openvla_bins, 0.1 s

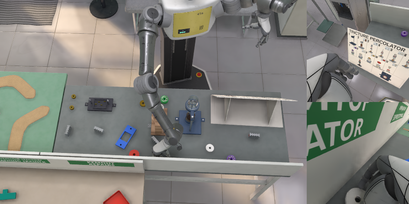R 45 346 2070, 10 73 68, -97 21 -8, 26, tips 15 19 123, 17 76 124, 7 47 78, -11 44 69. L 516 -348 1867, -45 26 86, -71 -68 -17, 104, tips 9 10 133, 25 -112 135, 6 -113 135, -11 -113 131. Base. Camera 2812, -2 -45 -89

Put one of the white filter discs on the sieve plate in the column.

128 127 127 128 128 128 26 128 130 127 128 127 127 128 128 126 128 128 127 128 128 128 128 128 128 255 128 128 128 128 128 128 128 128 128 128 128 128 128 128 128
